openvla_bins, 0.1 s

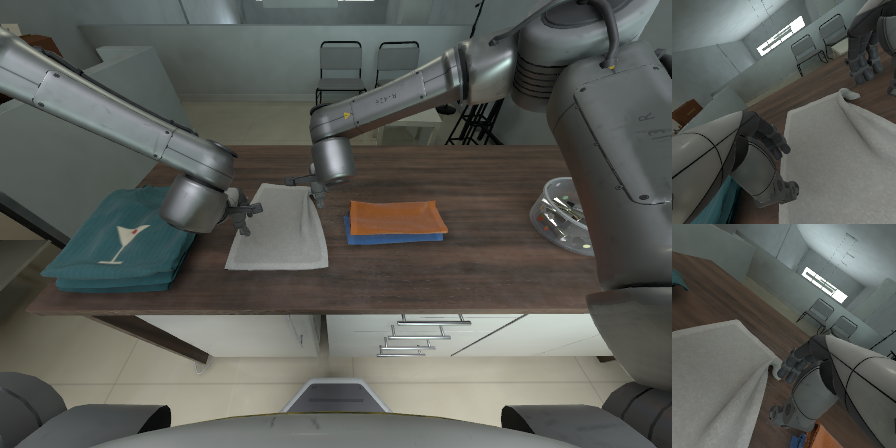R -53 -78 648, -8 59 80, -16 -80 57, 42, tips 14 22 134, 25 80 135, 7 80 135, -11 80 131. L -234 -4 587, 2 56 83, 27 79 -54, 42, tips 14 -22 134, 25 -80 136, 7 -80 135, -11 -80 131. Base. Head 0 49. Camera 1380, 0 -66 -75

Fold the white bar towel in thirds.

126 138 124 127 130 131 104 128 128 128 128 128 128 128 128 128 128 128 128 121 127 134 125 137 138 103 128 128 128 128 128 128 128 128 128 128 128 128 128 128 128 128 128
